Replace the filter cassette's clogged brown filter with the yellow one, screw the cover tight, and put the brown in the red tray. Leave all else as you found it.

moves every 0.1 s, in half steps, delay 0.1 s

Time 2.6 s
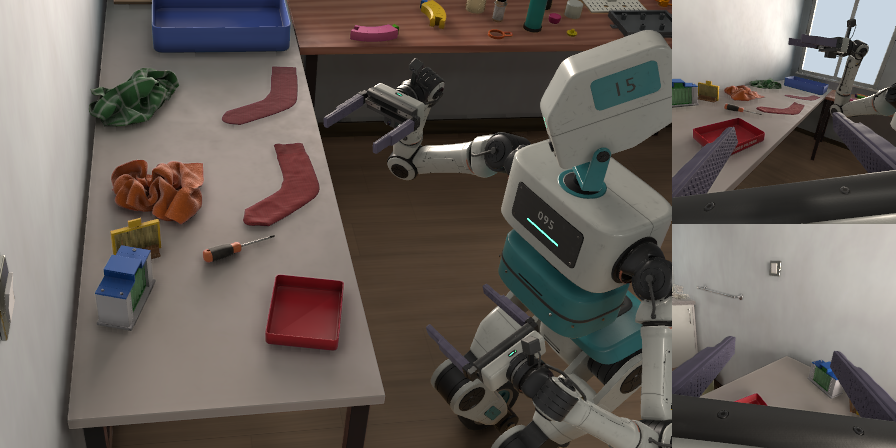C540 R527760636433507426426503567128e571826710 L581796547447507585579468552128e678833500

hold
R500496500 L500496500
R500488500e500488500 L500488500e500488500
R500476500e502478499 L500476500e501476502
R500466500e502466499 L500466500e501464502
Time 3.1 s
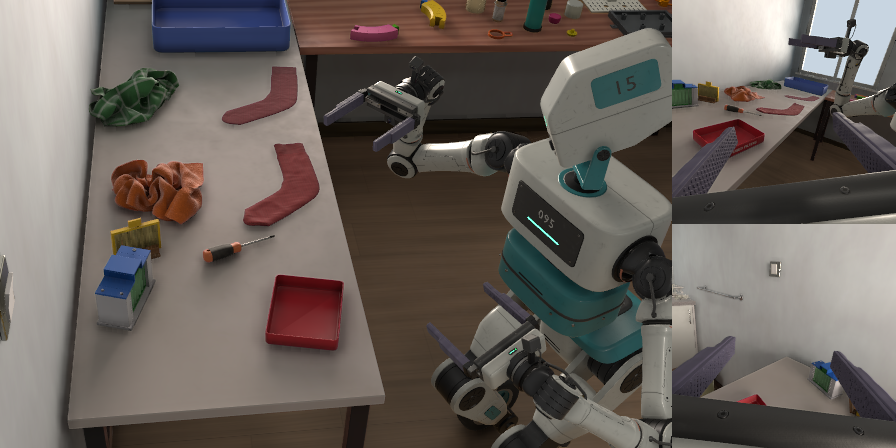C540 R527757636433507426426503567128e571823710 L581793547447507585579468552128e677830500

R500458500e498456501 L500458500e500458500
R500448500e496446505 L500448500e498454497
R500450500e496448505 L500450500e498454497
R500458500e498458501 L500458500e499458498
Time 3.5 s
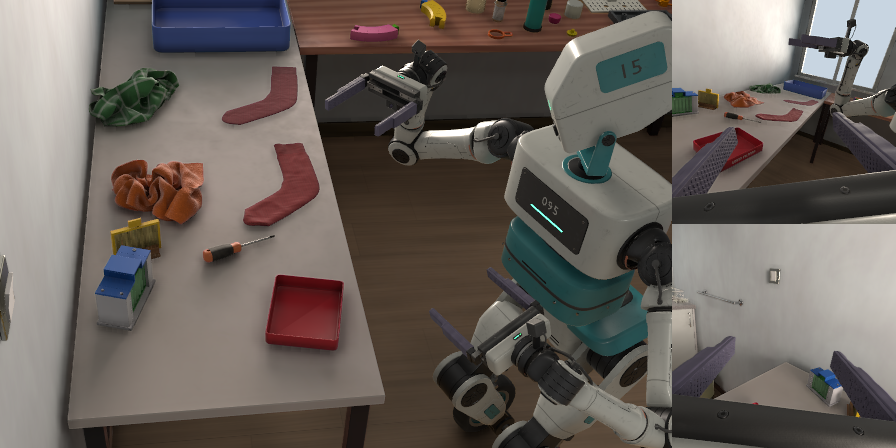C540 R527746636433507426426503568128e570812711 L581782547448508585579468552128e677820500

R500460500e500462500 L500462500e500462500
R500460500e500460500 L500460500e500460500
R500462500e502464499 L500462500e501462502
R500462500e501462497 L500462500e501460502
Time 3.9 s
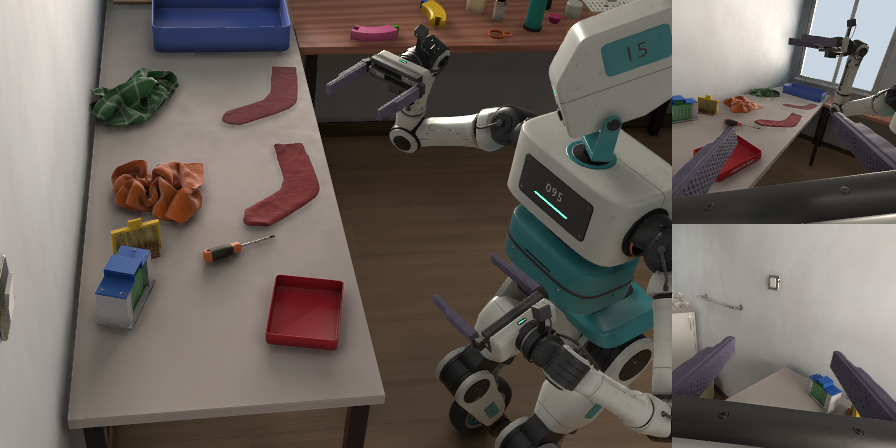C540 R527737636433507426426503567128e570803711 L581774547447508585579468552128e677812500

R500460500e501462497 L500460500e500460500
R500460500e500460500 L500460500e500460500
R500460500e500460500 L500460500e500460500
R500460500e500460500 L500460500e500460500
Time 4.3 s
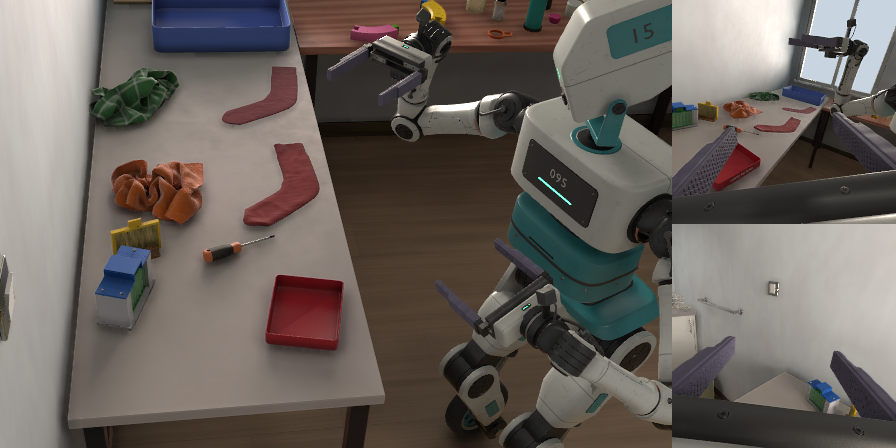C540 R527728636433507426426503567128e570794711 L580765547448508585579468552128e677803500

R500460500e500460500 L500460500e500460500
R500462500e502462499 L500462500e500460500
R500460500e500460500 L500460500e500460500
R500462500e502462499 L500462500e501462502
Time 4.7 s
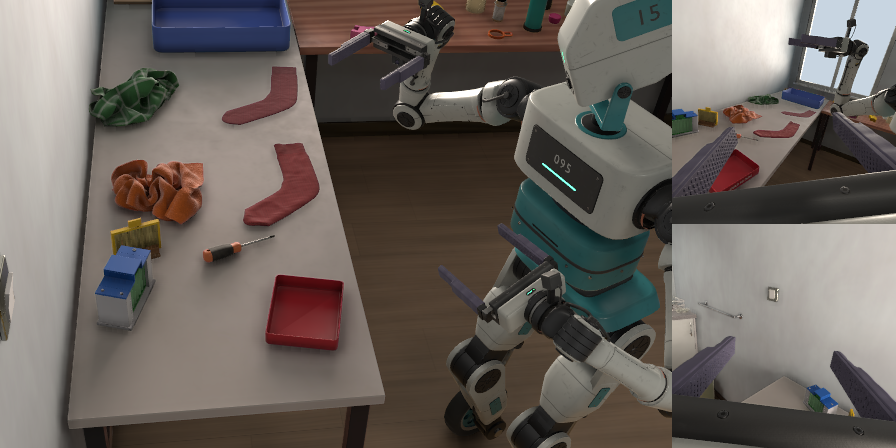C540 R527719636433507426426503567128e570785711 L580756547448508585579468552128e677794500

R500470500e506472494 L500470500e504464502
R500482500e505486492 L500482500e505474504
hold
hold
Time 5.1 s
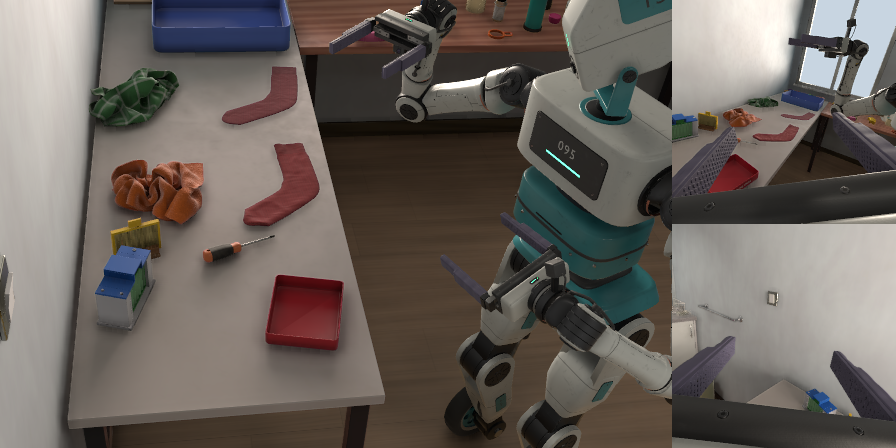C540 R527715636433507426426503567128e571781710 L581751547447508585579468552128e678788500

hold
hold
hold
B500500499
B503500493
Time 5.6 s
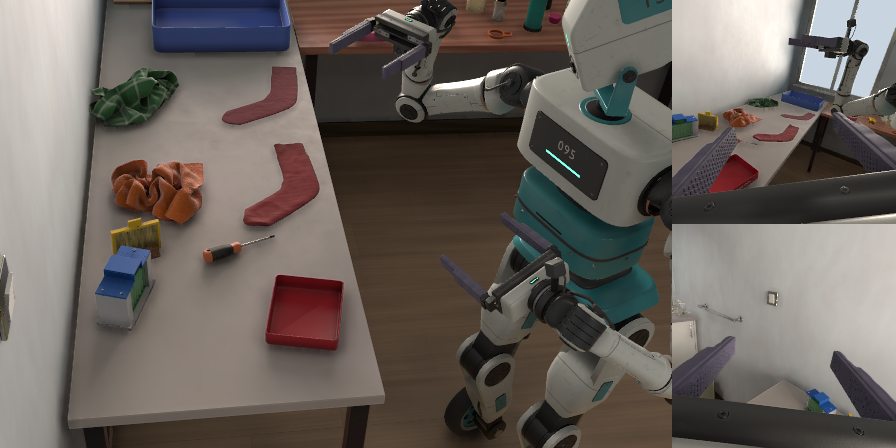C540 R527715636433507426426503568128e571781710 L580751547448507585579468552128e677788500

B508500484
B514500472
R498500501 B520499461
L498500501 B524499452
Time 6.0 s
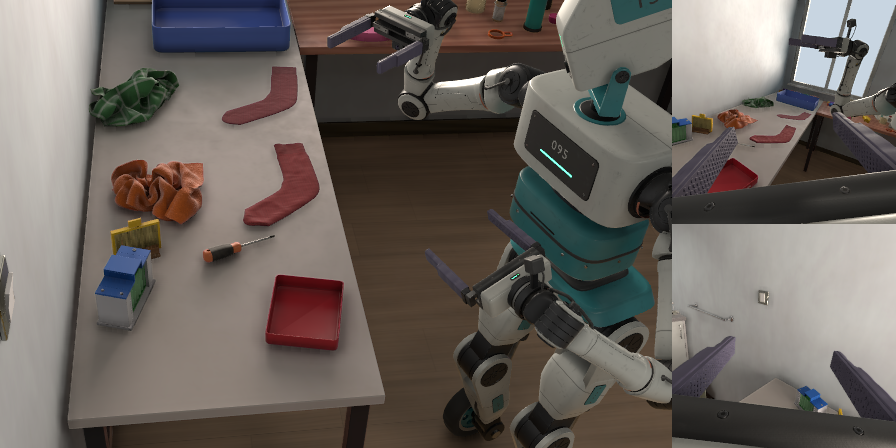C540 R524715644427507432432503573128e573781715 L570751551454507589583468545128e663788497

B528499444
B531498437
R498500501 L498500501 B534498431
B536497427
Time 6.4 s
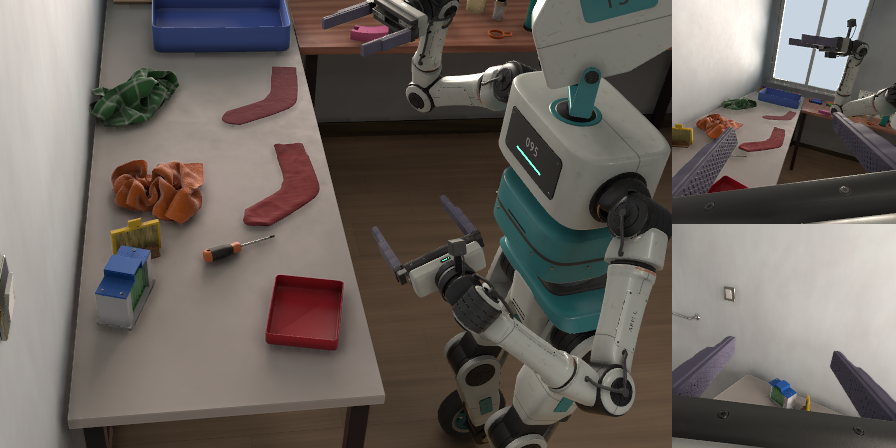C540 R518715665415507447447503585128e581781724 L546751565472507596590468528128e626788494

B537497424
B538497423
B537498424
B536498427
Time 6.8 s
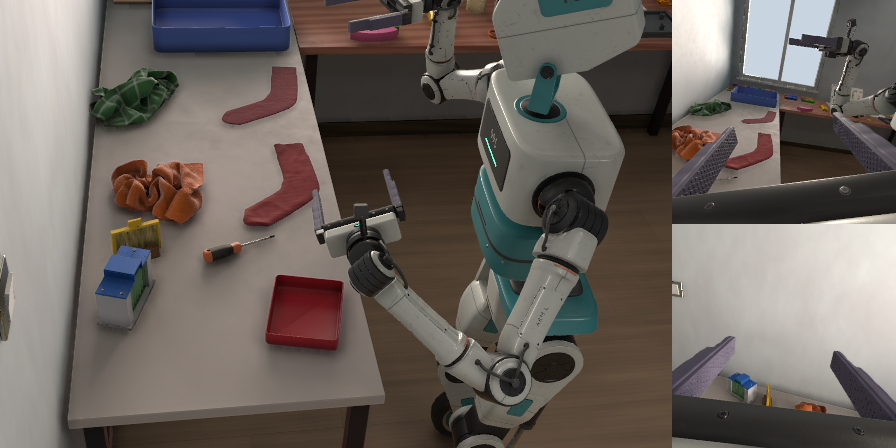C540 R517715692405507469469503595128e592781734 L520751588496507600594468506128e582788500

B534498431
L501498502500500500500 B531498437
B528498444
L502500499 B524499452
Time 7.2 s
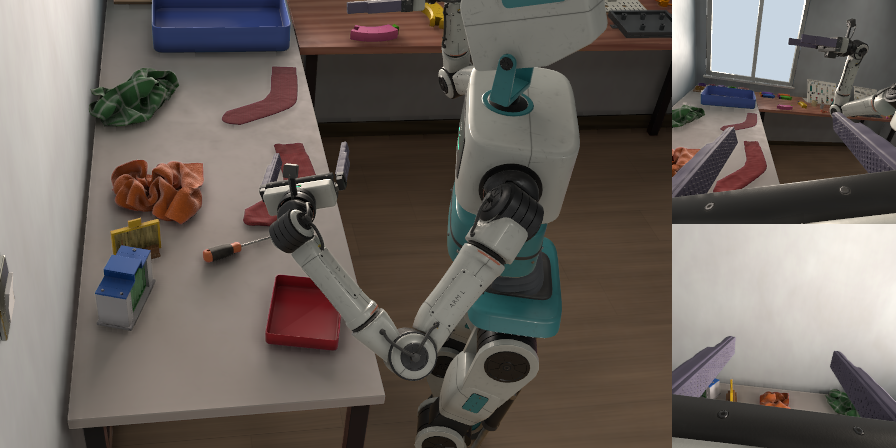C540 R521715713401507488488503599128e603781741 L504751611516507598594468487128e546788513

B519499461
R501500497 L501500497 B513499471
B508500482
R501498497 L501498497
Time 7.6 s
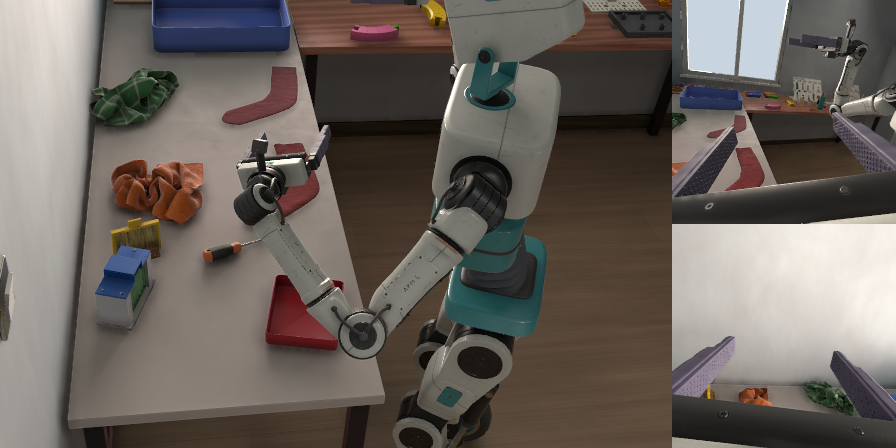C540 R525715724400507497497503600128e609781743 L498751624525508596592468478128e531788521

R498498497
hold
R501500502
hold
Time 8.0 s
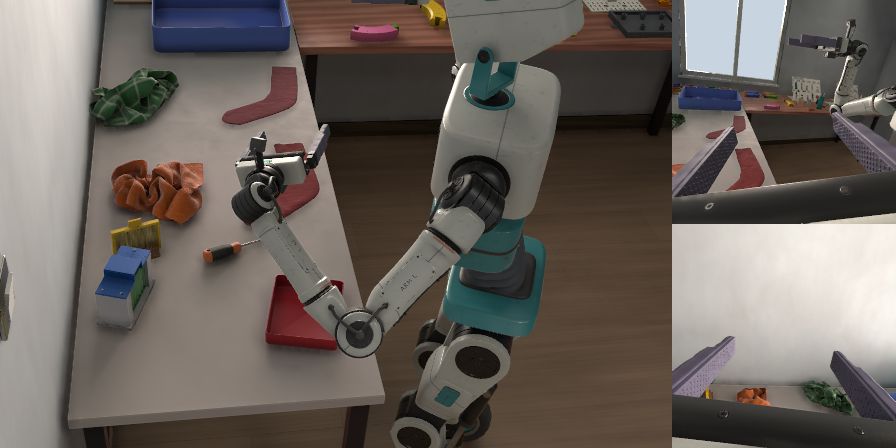C540 R525715723400507497497503600128e609781743 L498751623525507597592468479128e531788521

hold
hold
L498510504493496497460
L493522507486492493460
L487538513478486488460
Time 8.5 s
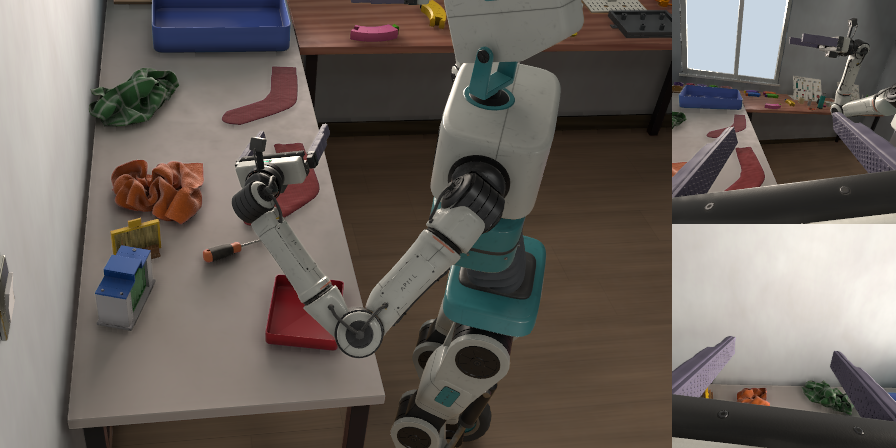C540 R525715723400507497498503600128e609781743 L497753624523511597592465482128e531787519

L483554518467480483460
L478568521460474479460
L474576522456468476472
L474580522456462476500
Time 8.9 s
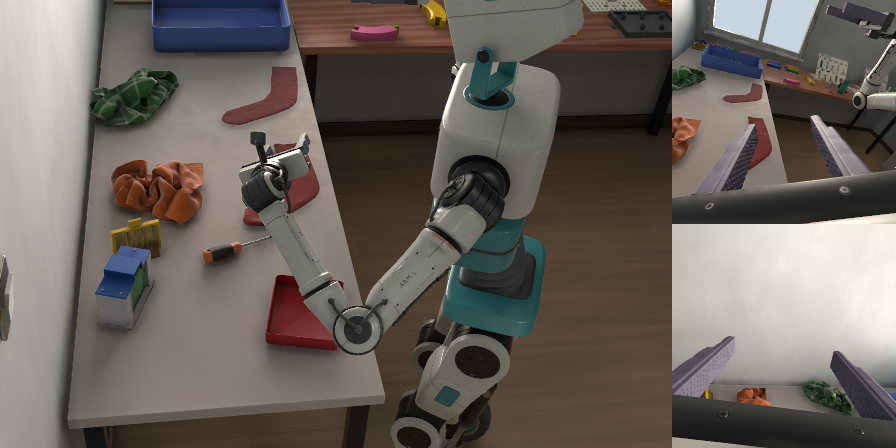C540 R525715723400507497498503600128e609781743 L493766628510534594587452508054e528779515

L474580522456460476500
L474578519457458478500
L473578518458454480500e462490544
L473578518462450482500
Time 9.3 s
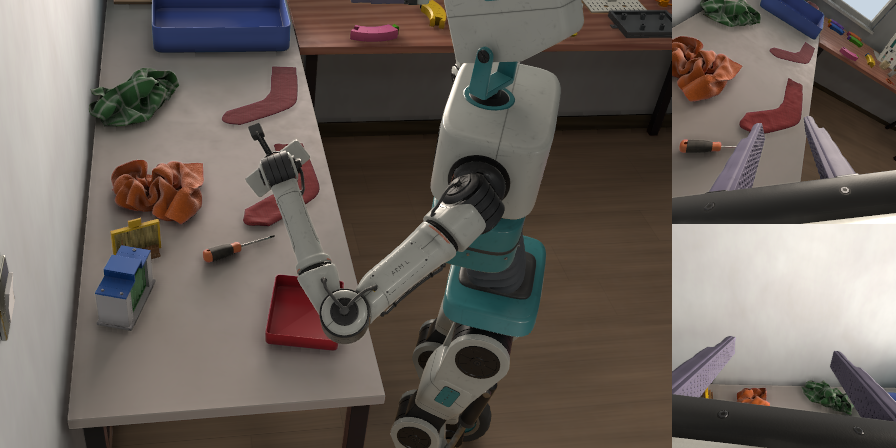C540 R525715723400507497498503600128e609781743 L487783633491563577569448550053e521774521

L475576516464448485500
L474574515465446490500
L474572515467444493500
L474572515469444496500
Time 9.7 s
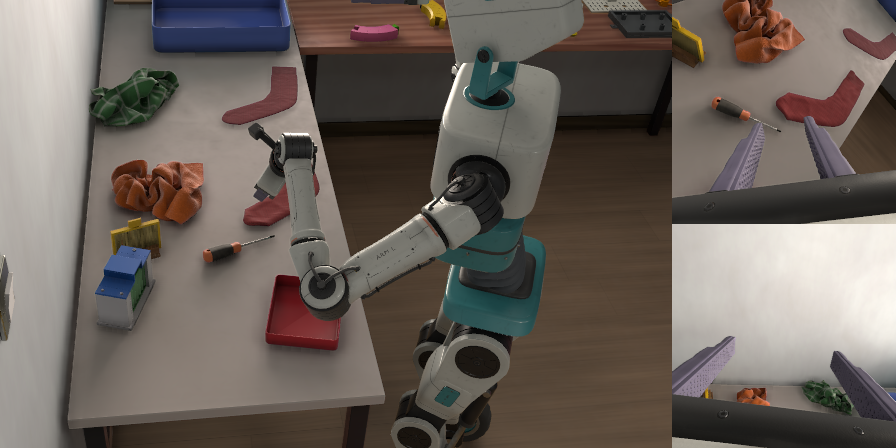C540 R525715723400507497498503600128e609781743 L482800637473583549537462584053e513775538

L475570514470444498500
L475568514471442503500
L478570514473442506500e487490604
L478568514475442509500e486468600
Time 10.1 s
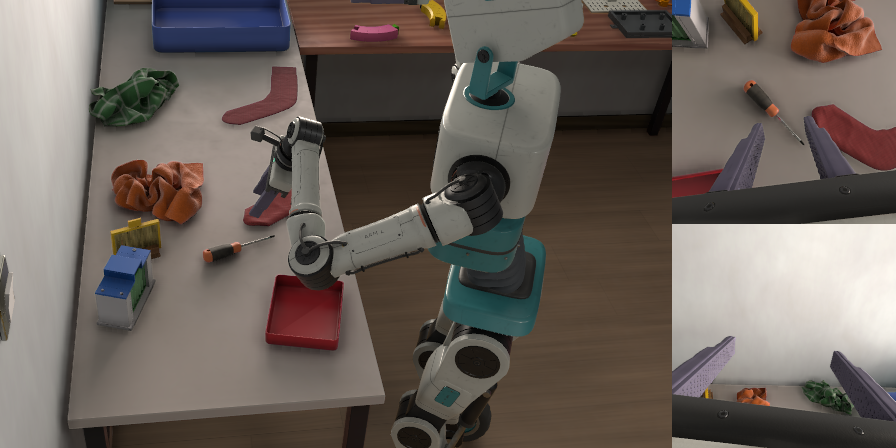C540 R525715723400507497498503600128e609781743 L477816640459590514496483598053e510775561

L479564511475444514500e493462607
L482556509478450514500e506470604
L485548510483458514500e516478594
L490534507488470510500e518484572
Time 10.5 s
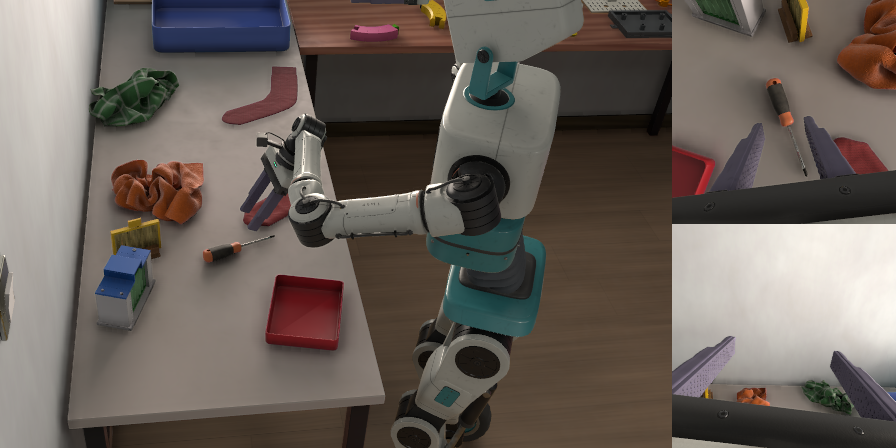C540 R525715723400507497498503600128e609781743 L472830643451585479458498591053e511768584

L493520504493482507500e515492548
L497510502
hold
hold
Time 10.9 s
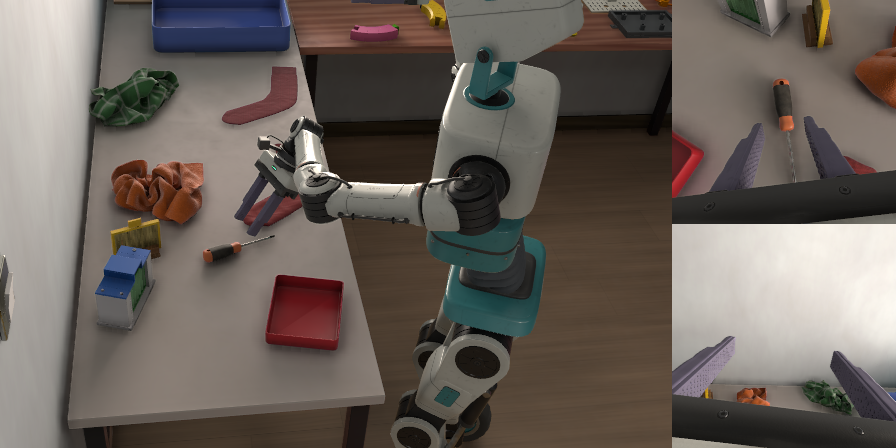C540 R525715723400507497498503600128e609781743 L471834643450581469448500585053e513767590

L496508498
L490516495e497496499
L482528490500498500500e498492501
L477534486502498499500
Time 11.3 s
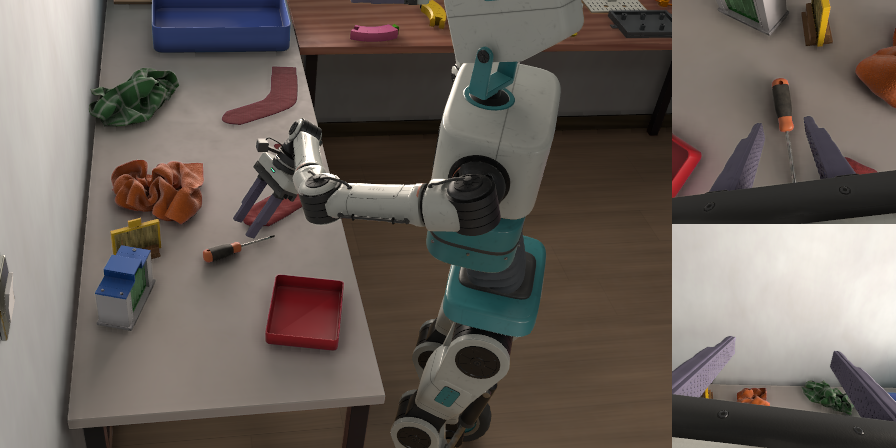C540 R525715723400507497498503600128e609781743 L469836643450581470448500585053e513767590

L477540486
L476540485
L480534487
L485526491
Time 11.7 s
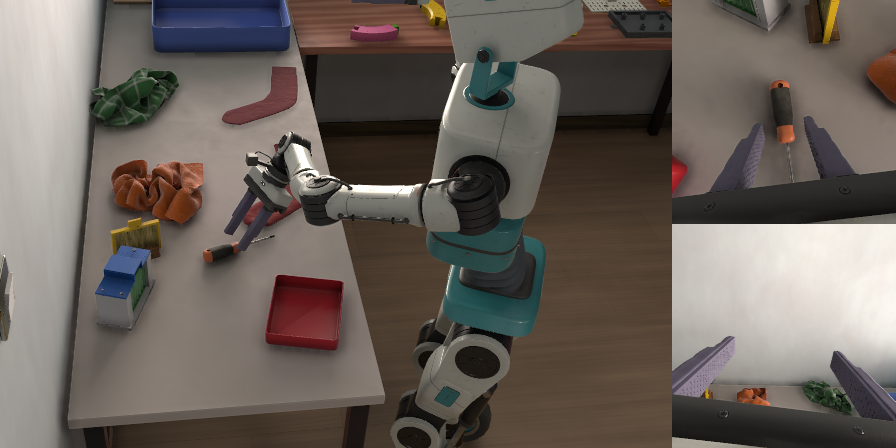C540 R525715723400507497498503600128e609781743 L464845640451582469447500585053e514770590

L490516495
L495508496
L498504497
hold
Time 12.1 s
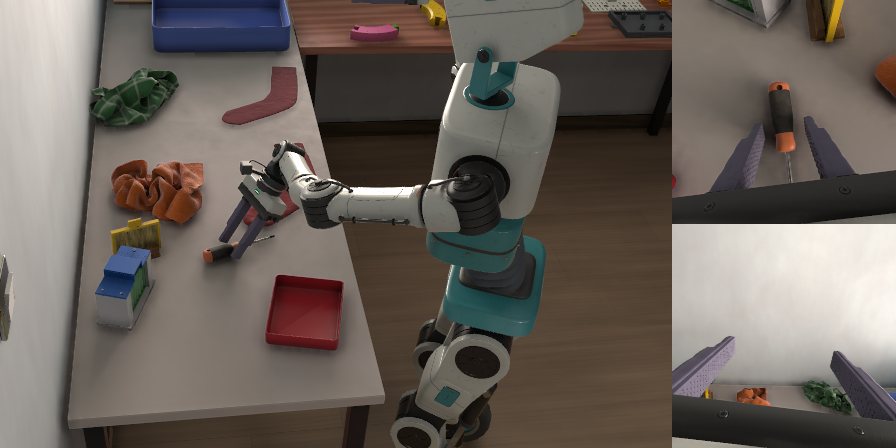C540 R525715723400507497498503600128e609781743 L462848638451582470447500585053e514771589

hold
L501500502
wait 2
R500500500500500500460 L500500500500500500460
R500500500500500500460 L500500500500500500460
R500500500500500500460 L500500500500500500460
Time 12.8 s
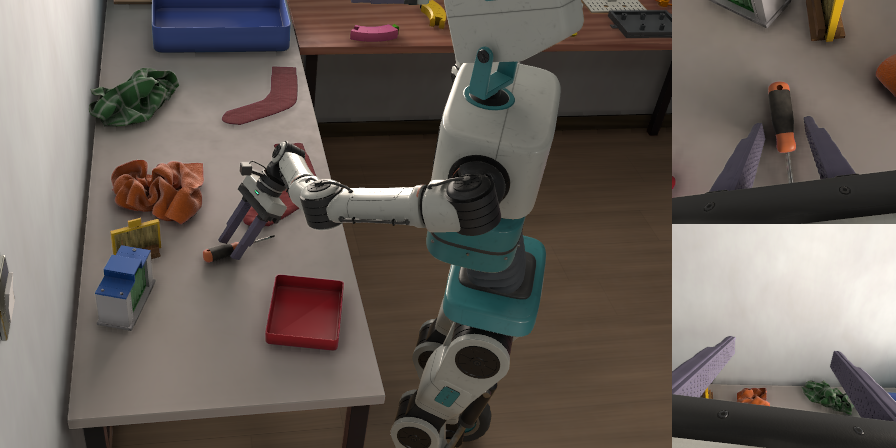C540 R525715723400507497498503600128e609781743 L462848638451582470447500585053e514771590

R500500500500500500460
R500500500500500500460 L500500500500500500460
R500500500500500500464
hold
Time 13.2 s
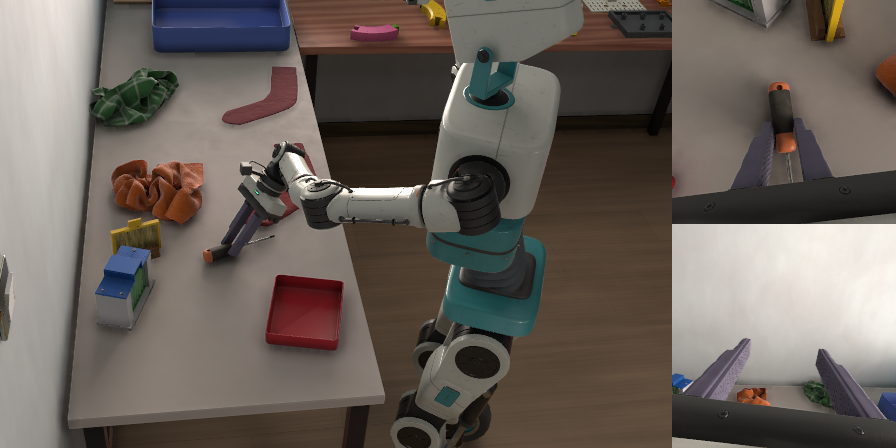C540 R525715723400507497498503600071e609781743 L462848638451582470447500585027e514771590

hold
hold
hold
R498504497494498499500 L500496500
R492512488485496495500 L500488500
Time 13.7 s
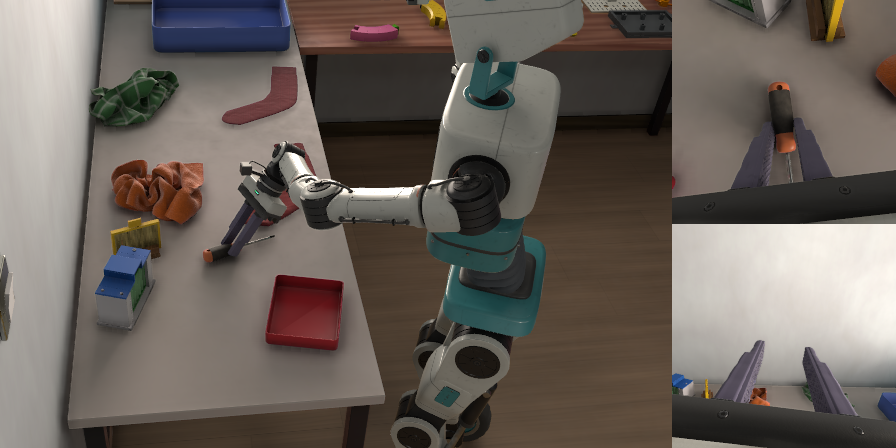C540 R525715723400507497497504600052e608781743 L462848638451582470447500585027e514771590

R486526478470492486500 L500476500500502500500
R479540464451488480500 L503464501501506497500
R474552453436484472500 L506454506503518491500
R467562443425482465500 L510450508505530485500
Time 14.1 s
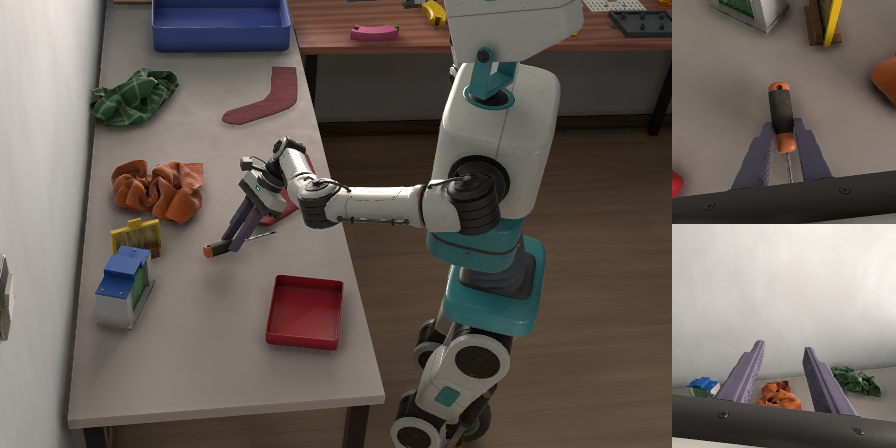C540 R521722717402516486492533594052e606782742 L462842639451583472451500587027e511767585

R465566439419486457500 L515448512507546481500
R466568436421488452500 L521450515511560476500
R468568437424492447500 L525450517514568477500
R467568438427494440500e466502491 L526450519516572480500
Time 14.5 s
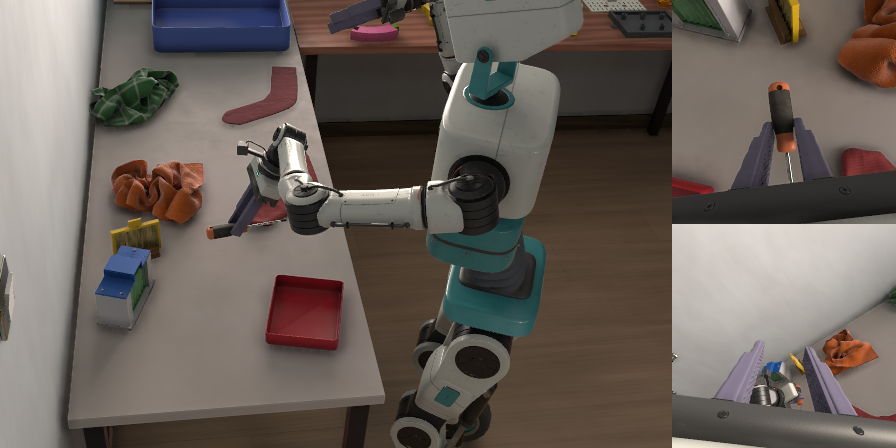C540 R513737703413531461504582557052e601784740 L466831641458591496488499599027e505760568

R468566440431496435500e456502488 L528448517517574486500
R470566439436500432500e455502486 L528446517521574491500
R471566440440504427500e454500485 L528446517524574496500
R472566442445506423500e449498481 L528446517526574500500
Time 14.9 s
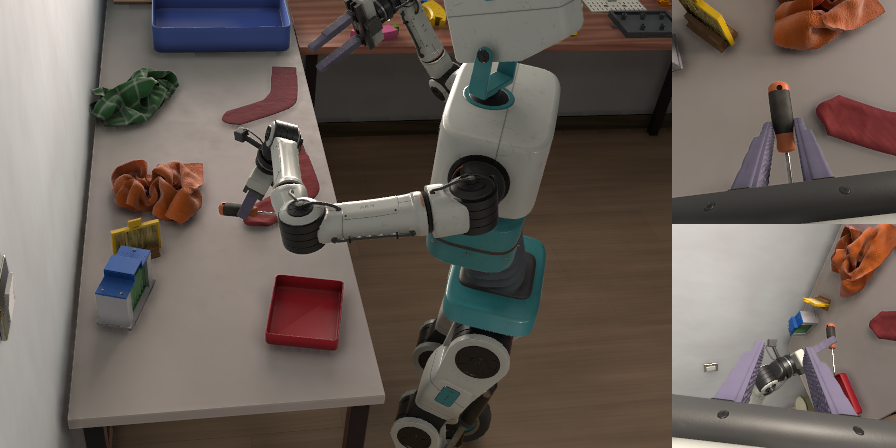C540 R505752690433544440548587510052e591784737 L473819645474592529542484589027e505756550

R472564442450506420500e444498477 L528444517528572506500
R472564442456508419500e441496472 L528444517531570511500
R472560446465510420500e443494471 L530442516534568516500
R477552453472510428500e448494472 L530440514538566521500
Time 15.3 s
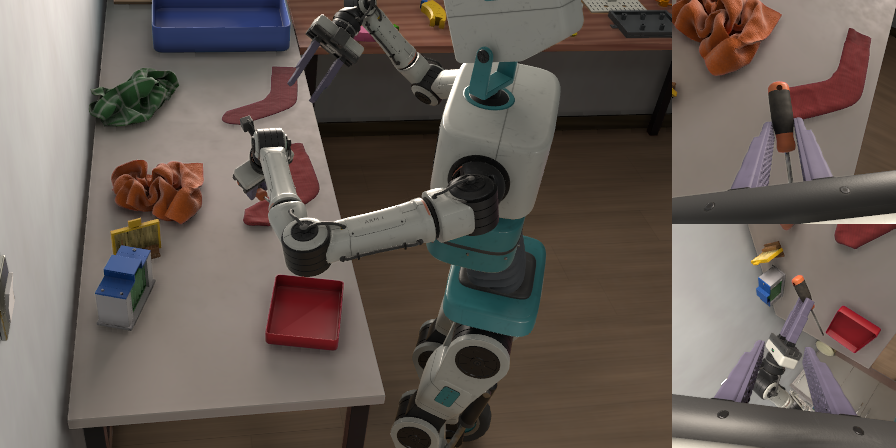C540 R499766677460551424589541480052e578783732 L479807649493581558583472549027e508758537

R484540465482508443500e460494476 L529440512540564524500
R489526476489506462500 L528440513544560526500
R494514487494504480500 L527442511542552528500
L525450510538544525500
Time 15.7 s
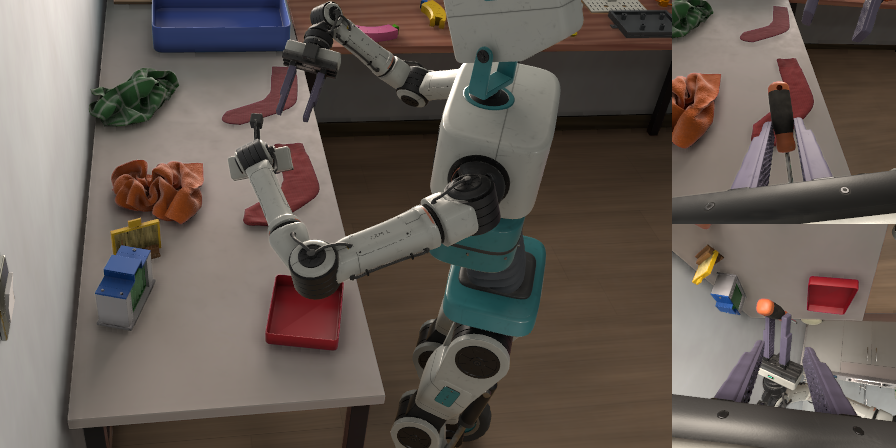C540 R495774670476553419596501473052e572782728 L486794651513559579598482498027e512765532

R498500501500500500500 L522460507531534522500
R498500501500500500500 L515472505524522515500
L508484502513512508500
L503494501505506504500
